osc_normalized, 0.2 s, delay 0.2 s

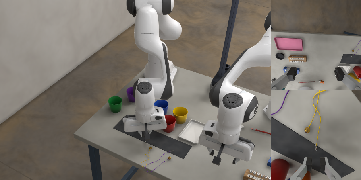R 554 -173 902, 0 0 -100, 57 -82 0, 16. L 680 241 1076, 0 0 -100, 0 -100 0, 80. Camera 1726 478 2197, -68 -41 -61, -49 87 -3

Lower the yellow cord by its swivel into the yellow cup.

[0.004, -0.012, -0.120, 0.000, 0.000, 0.000, 0.61, 0.000, -0.001, 0.000, 0.000, 0.000, 0.000, -1.00]
